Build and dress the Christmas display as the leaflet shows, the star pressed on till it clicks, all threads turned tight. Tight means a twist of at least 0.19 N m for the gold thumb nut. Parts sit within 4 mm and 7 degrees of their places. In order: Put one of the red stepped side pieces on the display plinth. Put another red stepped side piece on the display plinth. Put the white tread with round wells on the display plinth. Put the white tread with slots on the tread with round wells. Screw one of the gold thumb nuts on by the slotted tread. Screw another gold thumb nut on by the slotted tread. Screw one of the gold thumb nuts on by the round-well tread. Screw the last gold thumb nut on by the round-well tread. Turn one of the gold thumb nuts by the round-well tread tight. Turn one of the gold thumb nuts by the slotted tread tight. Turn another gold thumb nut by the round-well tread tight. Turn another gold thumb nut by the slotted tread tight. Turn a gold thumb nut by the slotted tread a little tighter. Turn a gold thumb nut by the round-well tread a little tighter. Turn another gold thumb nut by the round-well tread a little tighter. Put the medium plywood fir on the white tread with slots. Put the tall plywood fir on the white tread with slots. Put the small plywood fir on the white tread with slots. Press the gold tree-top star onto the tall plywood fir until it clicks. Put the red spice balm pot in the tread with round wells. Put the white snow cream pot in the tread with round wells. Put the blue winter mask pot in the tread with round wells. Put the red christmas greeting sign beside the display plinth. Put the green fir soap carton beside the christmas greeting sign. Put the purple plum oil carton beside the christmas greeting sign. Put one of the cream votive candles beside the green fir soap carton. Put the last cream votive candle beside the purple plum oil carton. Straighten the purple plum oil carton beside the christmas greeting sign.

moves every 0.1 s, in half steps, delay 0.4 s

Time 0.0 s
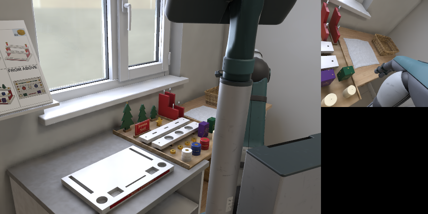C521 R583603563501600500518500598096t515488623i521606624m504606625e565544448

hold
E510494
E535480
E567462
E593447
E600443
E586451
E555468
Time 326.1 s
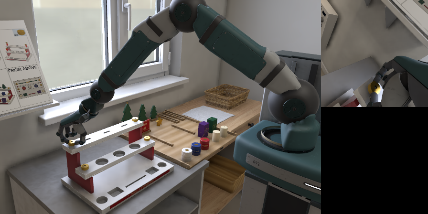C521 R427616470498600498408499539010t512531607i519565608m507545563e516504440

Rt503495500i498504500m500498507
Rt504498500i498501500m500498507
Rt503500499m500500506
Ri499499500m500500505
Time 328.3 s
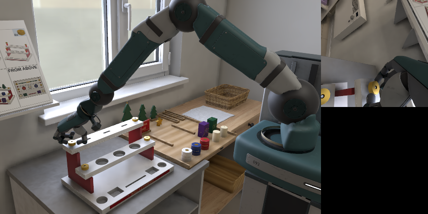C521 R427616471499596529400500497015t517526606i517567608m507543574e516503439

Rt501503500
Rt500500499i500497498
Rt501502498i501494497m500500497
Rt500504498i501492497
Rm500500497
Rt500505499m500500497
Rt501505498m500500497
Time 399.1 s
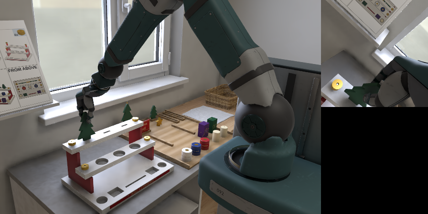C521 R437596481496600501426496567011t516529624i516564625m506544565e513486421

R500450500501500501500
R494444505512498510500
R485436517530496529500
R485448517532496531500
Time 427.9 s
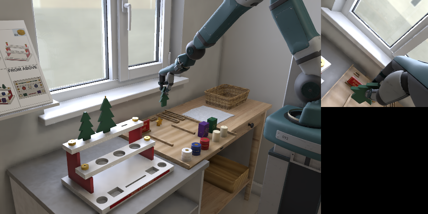C521 R505589543492600506428491568000t515539624i516557625m507545562e580479479

B543500499
B534500499
B525500500
B515500500
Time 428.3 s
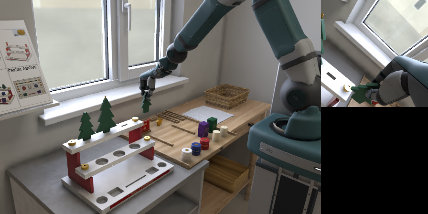C521 R486589523493600506428491568000t515539624i516557625m507545562e561479459

Rt502511497i501490497
R501500501
hold
hold
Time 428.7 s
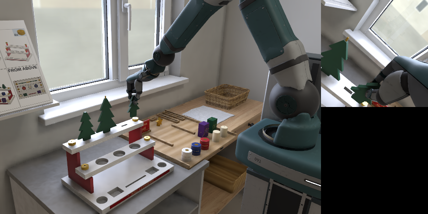C521 R475589511493600506428491569000t515539624i516557625m507545562e550479447

R494504500
R472526508497498500500
R450546514496498498500
R459544512
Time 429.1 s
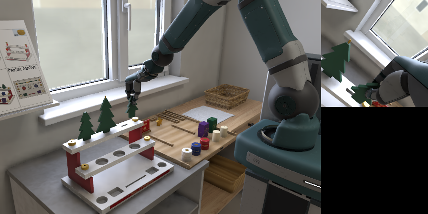C521 R475589511492600506428491569000t515540625i516558626m507545562e550479447

R483530505
R499512501
hold
hold
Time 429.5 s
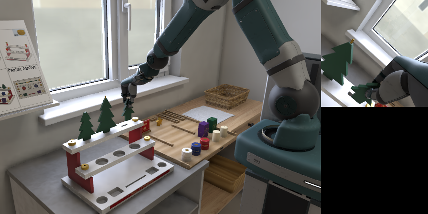C521 R469594513493600504427492568000t515540625i516558626m507545562e544484451

hold
hold
hold
hold
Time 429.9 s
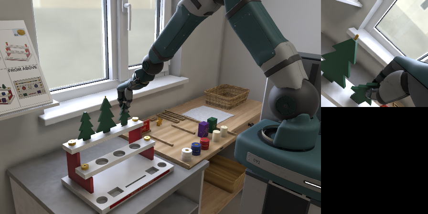C521 R467598514493600504427492568000t515540625i516558626m507545562e542487453

R500500497
hold
hold
hold
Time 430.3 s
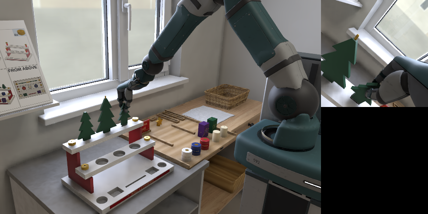C521 R467598514493600504427492568000t515540625i516558626m507545562e542487453

R500502503
R500504503501498499500
R501508501
R500510500
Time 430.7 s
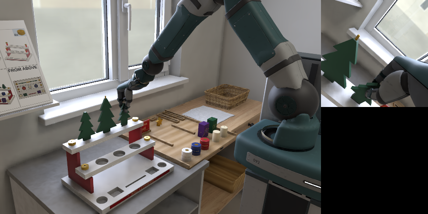C521 R467598513493600504427492568000t515540625i516558626m507545562e542486453

hold
R500502500
hold
hold
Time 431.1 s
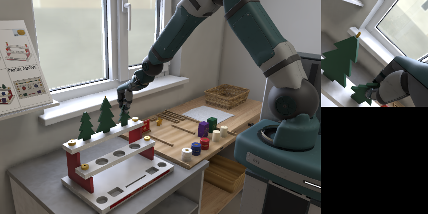C521 R467600514494600504426492567000t516540625i516558626m507545562e541487453

R500504500
R500510500
R499512499
R499510499
R500506500
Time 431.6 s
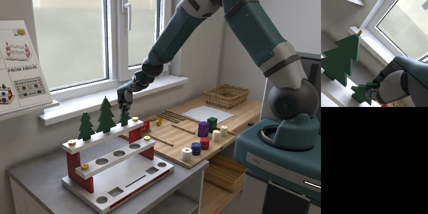C521 R467600514494600504426492567000t516540625i516558626m507545562e541487454

R500502500
hold
hold
Rt501505498i501494498
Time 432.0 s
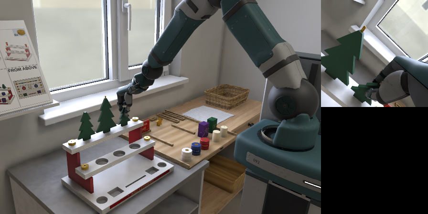C521 R467603514493600504426492567000t516540625i516558626m507545562e540488455

Rt501500500i500499500
Rt500498500i500502500
Rt500496500i499505500
Rt500488499i500511499m500500502
Rm500499507
Rt500492500i500504500m500499505
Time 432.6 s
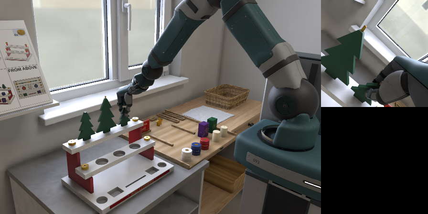C521 R467603514493600504426492567000t516539625i516558626m507545562e540489455

Rt500498500m499500506
R500488500m499500506
R500468500m500500502
R500454500i500499500m500500502
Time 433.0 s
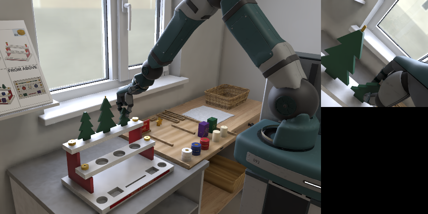C521 R467603514493600504426492567011t516529624i516567625m507544565e540489455

R500448500m500500502
R500460500
R500480500m500500502
hold
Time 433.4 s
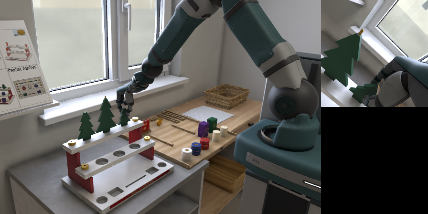C521 R467600514493600504426492567013t516527624i515567625m506544572e541487454

hold
hold
hold
hold
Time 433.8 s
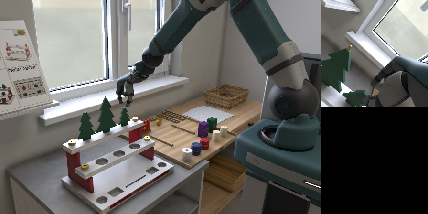C521 R467591514493600504426492567013t516527624i516567625m506544574e544484451

Rt499496501i500505501m500500504
Rt499484502i500518502m499502519
Rt499471501i502527501m498522542
Rt501468498i503531497m496555545
Rt501475497i502522497m498553530
Ri504512497m500539509
Rm501518500
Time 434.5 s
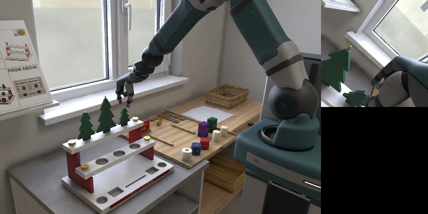C521 R467591514493600504426492567028t515518626i515578627m506543587e544484451

Rm501509499
hold
hold
R480486508496496493500t500512501i500490502m500493500
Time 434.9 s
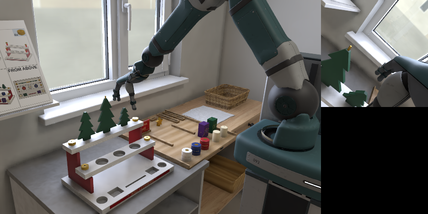C521 R467591514493600504426492567096t516489623i520605624m504600626e544484451

R464476517492494486500t500517501i500483501m500488500
R473482515495494489500i500484501m500488500
Rt499513500i500488500m500488500
R499496499500500500500t499514500i500487500m500488500
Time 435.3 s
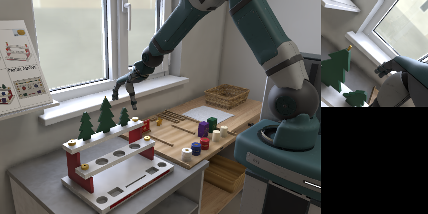C521 R467591514493600504426492567096t515488623i521606624m504606625e544484451

Rt500514500i500488500m500488500
R500500500t500512500i500488500m500488500
Rt500510500i500493500m500488500
Rt500502500i500495500m500489500
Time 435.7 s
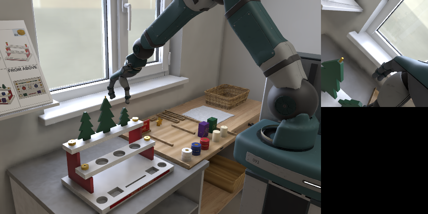C521 R462588516501600500424501565070t515505624i521587625m504592625e542486452

Rt500502500i500496500m500495500
Rt500498500i500499500m499500500
Rt500504500i500497500m500500499
Rt500499500i501500500m500499500
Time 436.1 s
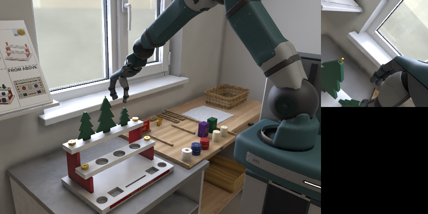C521 R462588516501600500424500565037t515522624i521572625m504575625e542486452

Rt500504500i500497500m500498500 B498500500
Rt500501500i500501500m500498501 B491500500
Rt500504500i500498500m501500500 B480500500
Rt500501500i500501500m500499500 B469500499
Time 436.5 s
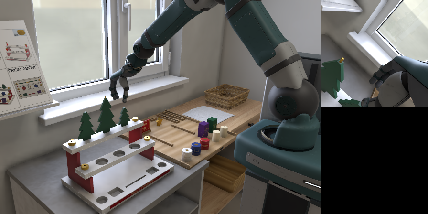C521 R462588516501600500424500565033t515523624i521569625m504572625e542486452

Rt500499500 B460500499
Rt500499500 B451500499
B444500499
B439500499
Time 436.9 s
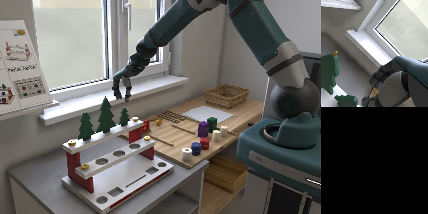C521 R466588520501600500424500565029t515525624i521568625m504570625e545486455

B436500499
B434500499
B433500499
B434500499
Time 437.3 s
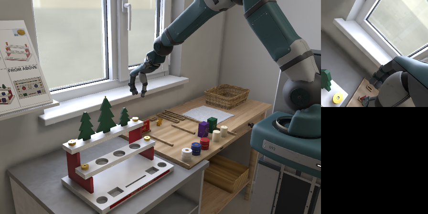C521 R482588537501600500424500565030t515524624i521569625m504570625e559486470

B438500499
B443500499
B450500499
B458500499
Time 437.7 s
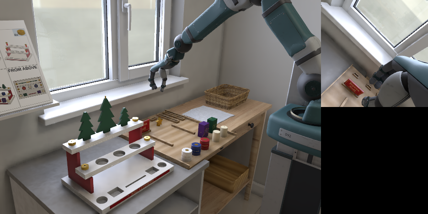C521 R505588561501600500424500565030t515524624i521569625m504570625e584486496

B466500500
B476500500
B487500500
hold
